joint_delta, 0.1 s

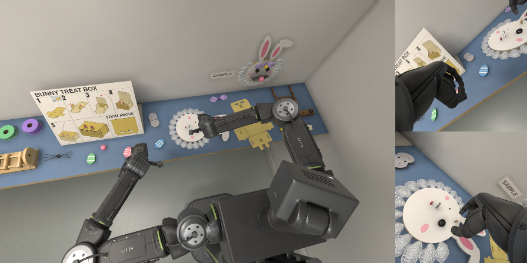R joints 96 4 -114 94 55 -73 107, 518 69 93, 0 0 -100, 100 -9 0, 20, tips 12 17 104, 12 63 105, 5 37 62, -8 34 55, -18 33 50. L joints 107 100 -114 137 57 -59 46, 395 350 150, 0 0 -100, -100 0 0, 0, tips 14 -34 89, 17 -43 91, 6 -37 57, -8 -35 51, -18 -34 46. Torso joints 765. Base. Camera 99 236 1019, 38 -14 -91, -21 -98 7

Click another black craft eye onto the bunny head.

R540587472590508484556501t500499500i500500500m500500500r500500500l500500500 L500499500500499499501500t501498500i500501499m500500500r500500499l500500499 B500500500
